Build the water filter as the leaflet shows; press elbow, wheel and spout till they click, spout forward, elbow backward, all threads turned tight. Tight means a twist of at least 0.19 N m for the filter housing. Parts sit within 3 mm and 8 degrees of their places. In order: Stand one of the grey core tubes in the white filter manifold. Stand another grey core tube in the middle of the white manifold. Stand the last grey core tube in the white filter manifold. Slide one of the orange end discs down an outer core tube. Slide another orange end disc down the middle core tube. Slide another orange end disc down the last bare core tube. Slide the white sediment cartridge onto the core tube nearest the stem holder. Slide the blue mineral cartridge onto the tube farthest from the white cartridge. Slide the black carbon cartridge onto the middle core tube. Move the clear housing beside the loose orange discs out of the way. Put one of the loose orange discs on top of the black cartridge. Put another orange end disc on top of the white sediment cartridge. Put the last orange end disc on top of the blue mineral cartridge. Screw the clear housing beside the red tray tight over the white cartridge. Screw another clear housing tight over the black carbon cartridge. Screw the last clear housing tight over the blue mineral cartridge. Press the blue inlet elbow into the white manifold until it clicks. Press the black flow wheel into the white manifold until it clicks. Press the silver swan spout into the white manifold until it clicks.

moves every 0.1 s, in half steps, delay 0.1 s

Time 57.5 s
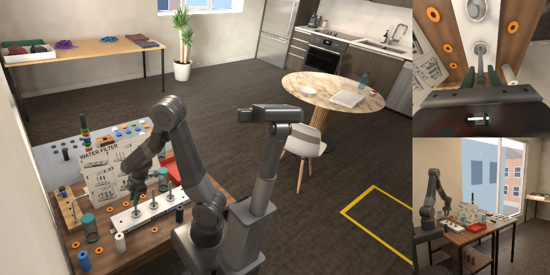C534 R432753471480597485561500421033e478615451

R496420506499500503511
R467440541491508513500
R436480577481516525509
R426532593479518529500
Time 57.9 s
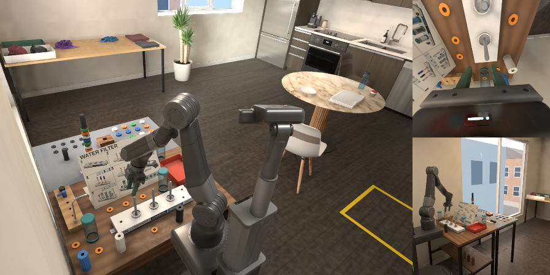C534 R428740477473594481558500418052e489611449

R432572586482518527503
R448602565489514522500
R468618543492510515500
R484612522
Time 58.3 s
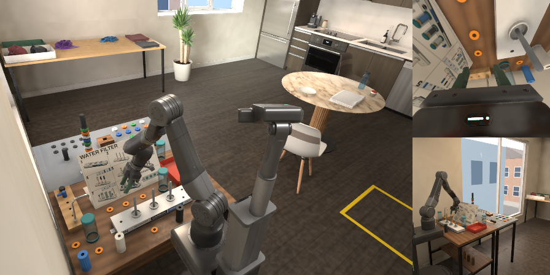C534 R414756493455585475548499412056e473623469

R495594507500502504500
R502564499
R504538498
R502516499
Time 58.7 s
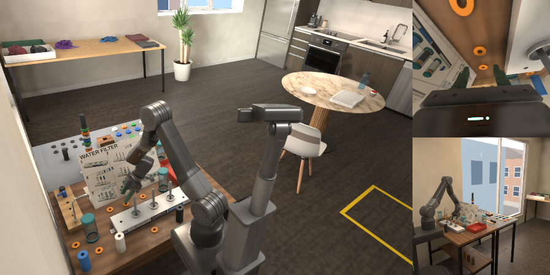C534 R413774495452584474547500412056e462636482

R502506499
hold
hold
hold
R502508499
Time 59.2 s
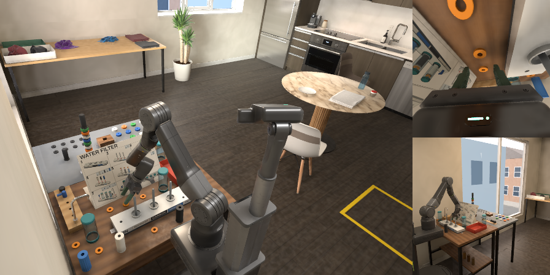C534 R413776495452584475547500412056e461638483

R501522502500500500495
R501536502
R502540499500500500493
R502534499
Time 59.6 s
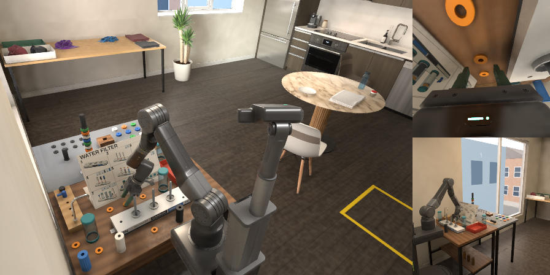C534 R413782496452584474547500412056e458642486

R502520499
R502508499
hold
hold
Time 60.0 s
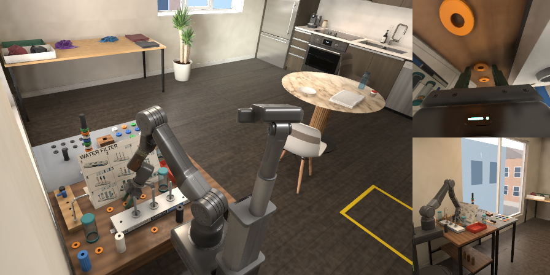C534 R413786495452584475547500412049e456646488

R502498499500500500472
hold
hold
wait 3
R502484499
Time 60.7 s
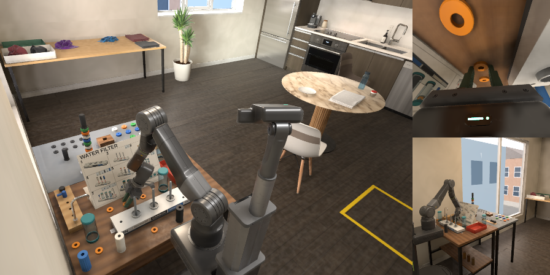C534 R413786495452584475547500412033e456646488

R503464501
R512434501
R525410501
R548396502
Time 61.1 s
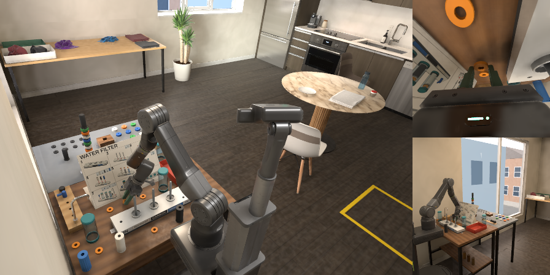C534 R413778496452584475547500412033e460640485

R571396507
R589408508
R601422509
R611436511
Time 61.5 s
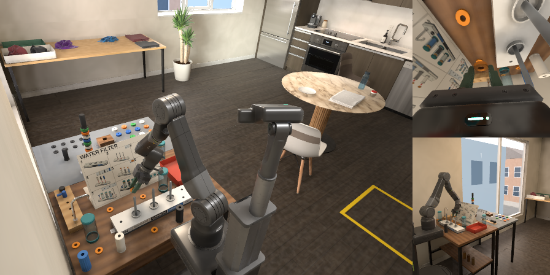C534 R427757497452584475546500411033e478623476

R617444510
R619448509
R615452511
R604462510
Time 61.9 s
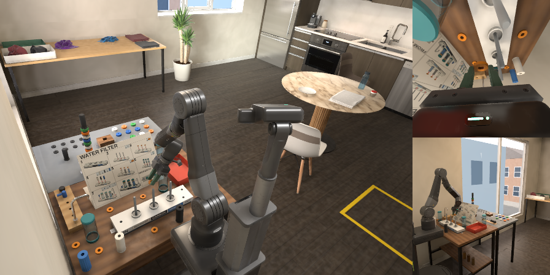C534 R451744499452584475546500411033e497614470

R587472508
R563486504
R539500502
R519512502
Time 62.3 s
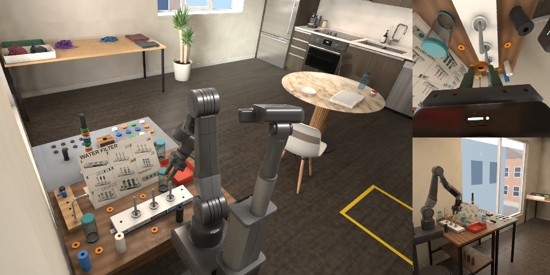C534 R470738501452584475546500411033e508610465

R507518501
R500514500
hold
R499502498
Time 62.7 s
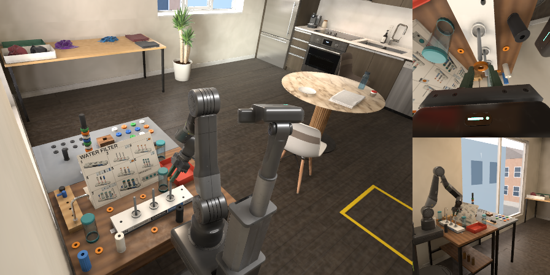C534 R473740502452584474547500412033e508611468

hold
hold
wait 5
R501504497
R499514498
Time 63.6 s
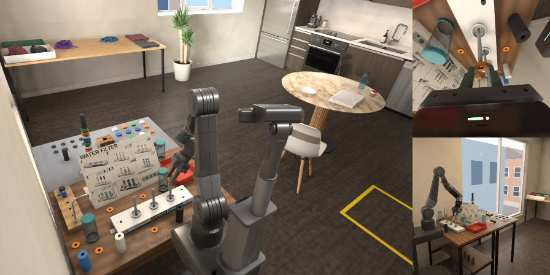C534 R473741502452584475547500412033e508611469

R499532498
R500548500
R502560499
R502566499
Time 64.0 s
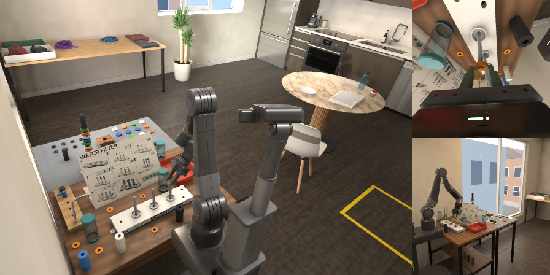C534 R472747501452584474547500412033e505614475

R502568499
R500566500
R499564498
R501560497
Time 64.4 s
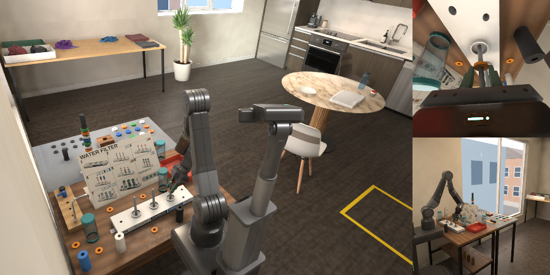C534 R472762502452584474547500412033e500623490

R502546499
R502530499
R501514497
hold
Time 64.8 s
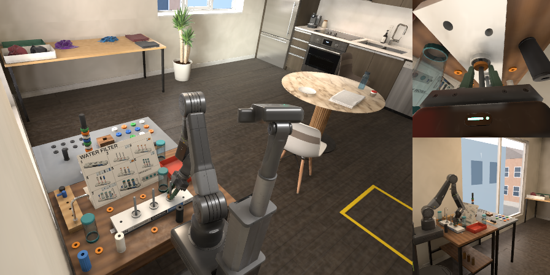C534 R472772502452584474547500412033e497631500

hold
R501498497500500500513
hold
hold
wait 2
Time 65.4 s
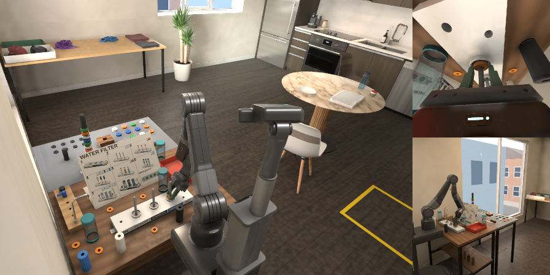C534 R473773501452584474547500412036e496631501

hold
hold
hold
R499484498
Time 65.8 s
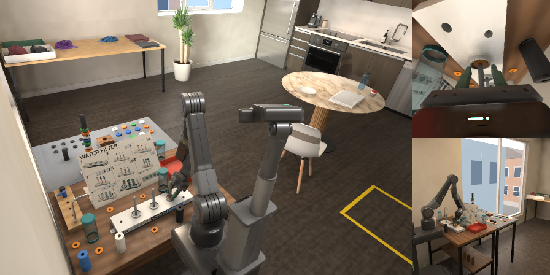C534 R473773501452584474547500412046e496631501

R499462498
R499430498
R499402498
R496382496500496500500
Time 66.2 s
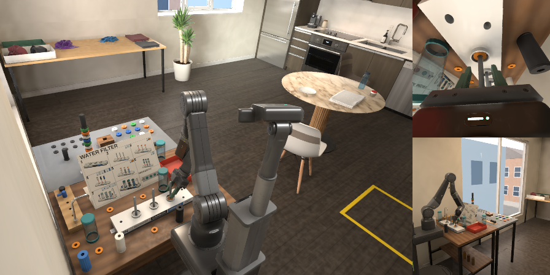C534 R472765502452584474547500412046e499625493

R487376493500490500503
R474380489500480500500
R460398482500468500507
R443442475500456500500
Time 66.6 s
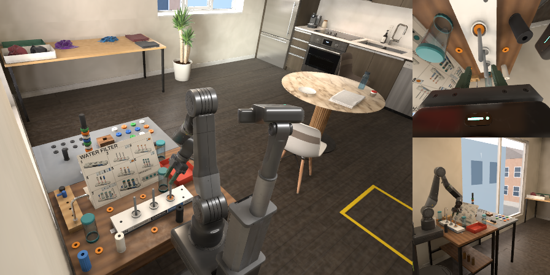C534 R470739500454584471553500415046e506611467

R430488473498446501506
R427528479498440501500
R429554489498438501500
R435564508498440501500
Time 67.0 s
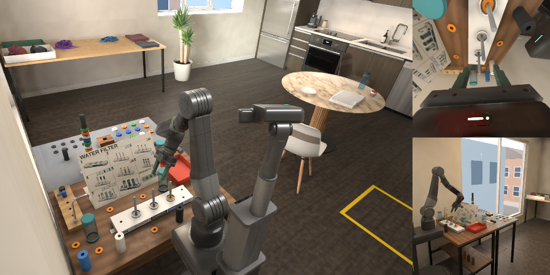C534 R456734495468584457581500441055e498612467

R440564528500442500500
R447568541501442502500
R452574547501446502500
R458584546500454500500
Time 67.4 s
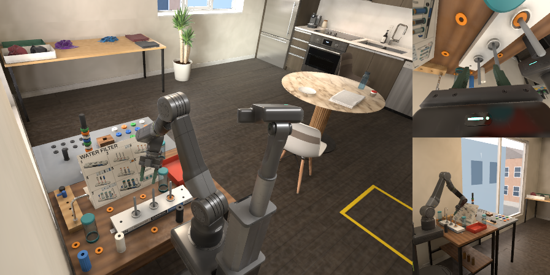C534 R443749500491584446598500482055e477626481

R465590538500460500500
R479586524501474502500
R490574512501488502500
R499552503501496502500
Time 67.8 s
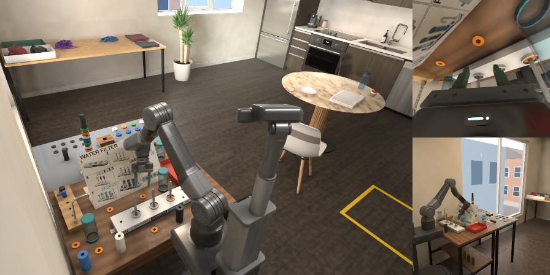C534 R435767509507583445599500512055e461644492

R502530499
R502514499
hold
hold
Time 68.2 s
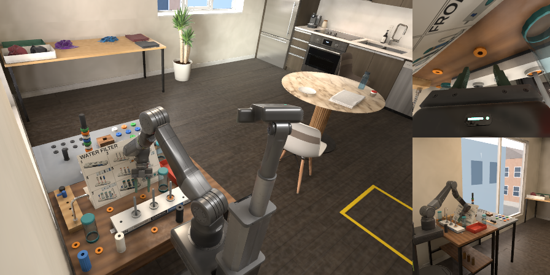C534 R435776509507584446599500514055e458650495

R500498500
hold
R502500499
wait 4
R501508502
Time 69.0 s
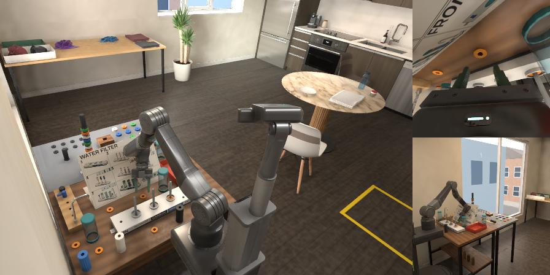C534 R435776509507584446599500513055e458650495

R501520502500500500495
R501534502
R503542501500500500493
R502534499
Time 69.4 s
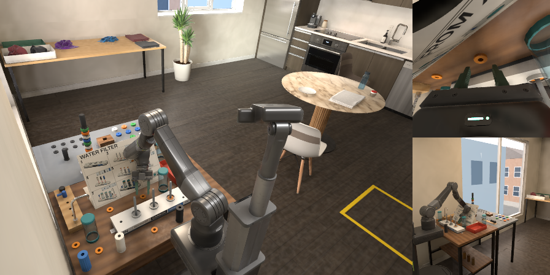C534 R434781510507584446599500513048e456653497

R502522499
hold
R502502499
R502500499502500499472
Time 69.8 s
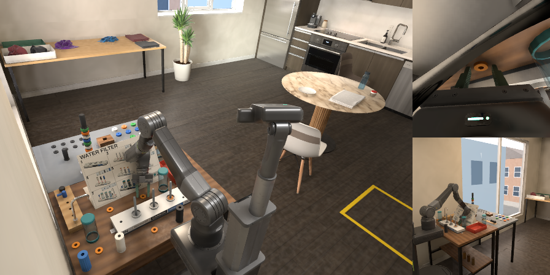C534 R435786510507584446599500513048e454657498

hold
R501498497
hold
hold
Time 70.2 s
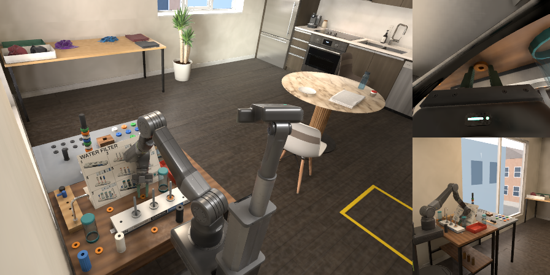C534 R434786510508584446599499513032e454657498

hold
hold
hold
R503498501
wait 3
R502480499
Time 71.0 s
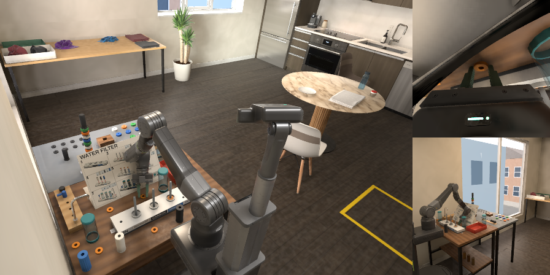C534 R435786510508584446599499513032e454657498

R504456498
R511420490501498502500
R519392479500496500500
R532378461500492500500
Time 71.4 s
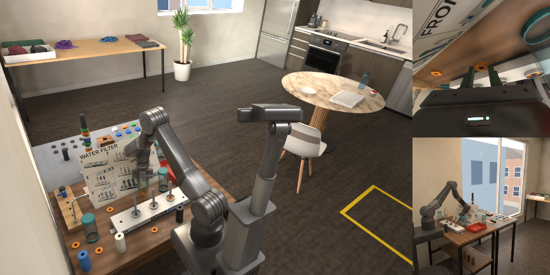C534 R436773509508584447599500514032e458650495

R543378447497488499500
R552382438497486499500
R555388436499486498500
R552404438500488500500
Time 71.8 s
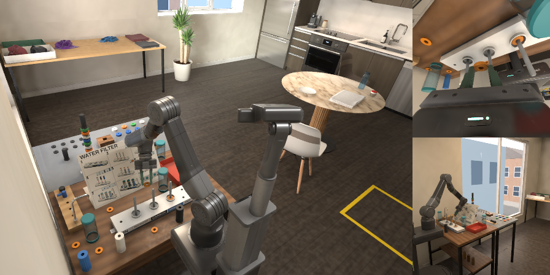C534 R445748497512584447597500522032e470630480

R544426446498488501500
R536468460497490499500
R526504471
R512524485499498498500
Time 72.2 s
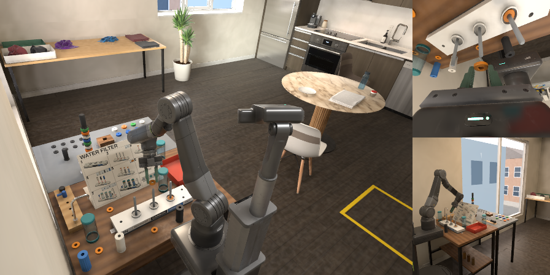C534 R454736487516584448595500530032e482618468

R504526494
R502516499
R502506499
hold
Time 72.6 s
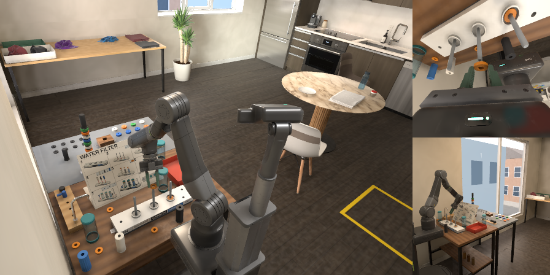C534 R455740486517584448595500530032e480619469

hold
hold
R500504500
R500512500
R500530500
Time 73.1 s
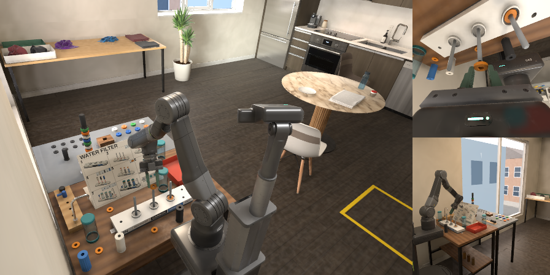C534 R455741486517584448595500530032e479619469

R500548500
R502560499
R502566499
R502568499
